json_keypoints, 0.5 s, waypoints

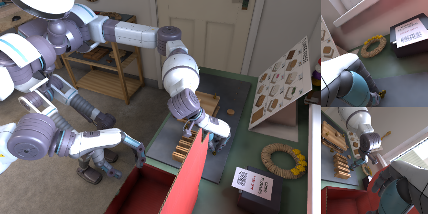R 740 -364 208, 47 0 -88, 57 76 31, 46, tips 22 25 153, 30 92 154, 6 91 154. L 922 -69 33, 2 1 -100, -89 -45 -2, 0, tips 21 -48 153, 25 -66 155, 8 -55 91. Base. Camera 1015 -611 740, -38 64 -67, 89 45 -7
{"right": {"points": [683.4, -363.9, 314.2, 721.2, -389.1, 198.3, 759.2, -338.9, 218.6], "thumb": [21.6, 24.8, 153.1], "index": [29.6, 91.7, 154.1], "middle": [5.8, 91.0, 154.1]}, "left": {"points": [919.6, -69.8, 153.3, 913.2, -73.3, 33.1, 931.0, -64.3, 33.6], "thumb": [21.5, -48.0, 153.4], "index": [25.5, -66.0, 155.5], "middle": [8.4, -54.5, 90.8]}, "base": [0.0, 0.0, 0.000]}

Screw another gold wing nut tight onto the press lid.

{"right": {"points": [683.4, -363.9, 314.1, 721.2, -389.1, 198.2, 759.3, -338.8, 218.6], "thumb": [21.6, 25.2, 153.0], "index": [29.6, 92.2, 154.1], "middle": [5.8, 90.8, 154.1]}, "left": {"points": [919.7, -69.8, 170.0, 913.2, -73.4, 49.8, 931.1, -64.3, 50.3], "thumb": [23.4, -64.5, 147.8], "index": [27.7, -48.9, 148.7], "middle": [8.4, -54.3, 83.3]}, "base": [0.1, 0.0, 0.000]}
